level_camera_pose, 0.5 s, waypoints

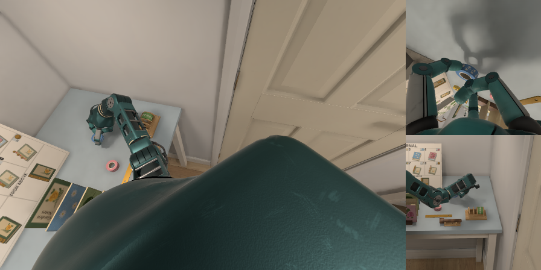R -445 697 352, -39 86 -32, 83 19 -52, 41, tips 0 -33 144, -19 -11 99, -29 17 153. Base. Camera 728, 0 89 46, 100 0 0
R389674338461586468583519448041t500500500i500500500m500500500 B500500500

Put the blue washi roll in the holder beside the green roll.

R403661347493600506597508475026t500505499m510494496
